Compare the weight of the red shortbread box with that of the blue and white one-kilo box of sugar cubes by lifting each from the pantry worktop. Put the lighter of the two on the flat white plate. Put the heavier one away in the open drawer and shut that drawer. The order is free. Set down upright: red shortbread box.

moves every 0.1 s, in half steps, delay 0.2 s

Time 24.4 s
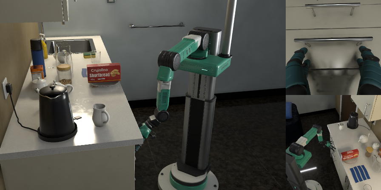C524 R483741609428567483523500403126t518426646i518574647m482574647r482425646e537625633

hold
R514496503
R535492508m500500501
R563484514
R579474517
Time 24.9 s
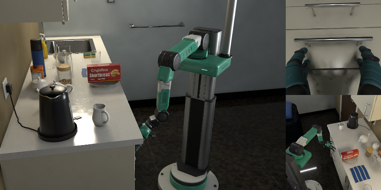C524 R484741609428567483523500403126t518426646i518574647m482574646r482426647e537625633

R583462519
R575458518
R559462515
R541472510
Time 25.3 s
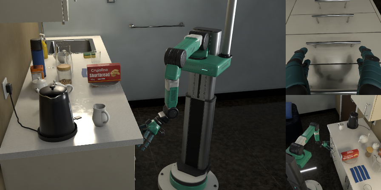C524 R498736613428567483523500403126t518426646i518574647m482574647r482426647e545618628

R520486505
hold
R500500500
hold
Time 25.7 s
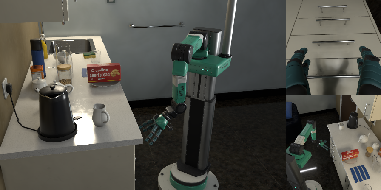C524 R507730615428567483523500403126t518426646i518574647m482574647r482426647e552612625

hold
hold
hold
hold
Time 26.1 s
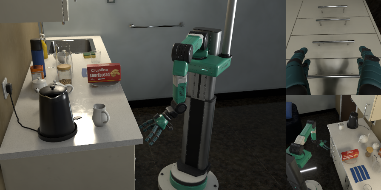C524 R507730615428567483523500403126t518426646i518574647m482574647r482426647e552612625

hold
hold
hold
hold
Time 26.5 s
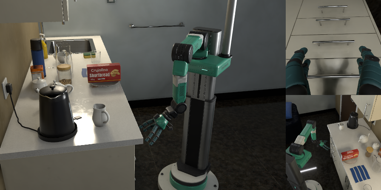C524 R507730615428567483523500403126t518426646i518574647m482574647r482426647e552612625

done
